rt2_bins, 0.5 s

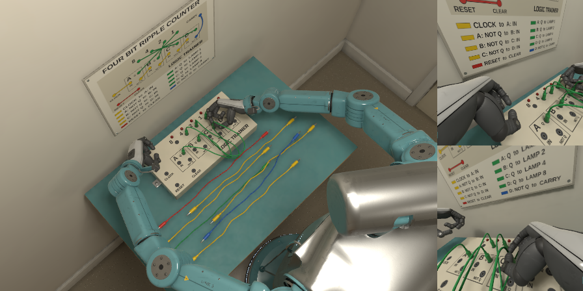R 608 -53 80, -2 83 -56, 100 0 -4, 0, tips 18 38 106, 19 53 108, 6 44 62. L 649 154 114, -15 -55 -82, -97 26 0, 4, tips 18 -33 107, 18 -61 108, 6 -43 74. Base. Camera 151 345 1387, 27 -26 -93, -69 -73 0

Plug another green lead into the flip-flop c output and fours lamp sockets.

0 128 125 124 111 128 129 255 128 128 128 128 128 128 128 128 128 128 128 128 128 128 128 244 128 128 128 128 128 128 128 128 128 128 128 128
